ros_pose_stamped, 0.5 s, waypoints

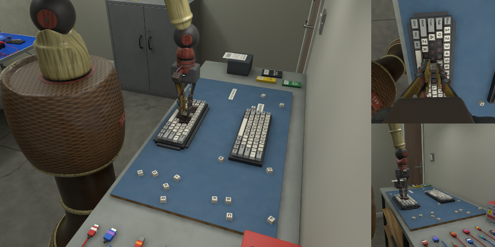R 429 70 66, 0 0 -100, 97 -24 0, 14. Base. Camera 531 -876 657, -9 82 -57, 99 11 0
pose: {position: {x: 0.4294, y: 0.0704, z: 0.0655}, orientation: {x: 0.786, y: 0.618, z: -0.002, w: 0.000}}
gripper: {position: 0.0138}
base: {forward: 0.0000, left: 0.0000, turn_left: 0.000}

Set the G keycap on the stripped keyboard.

pose: {position: {x: 0.4296, y: 0.0702, z: 0.0619}, orientation: {x: 0.786, y: 0.618, z: 0.001, w: 0.003}}
gripper: {position: 0.0289}
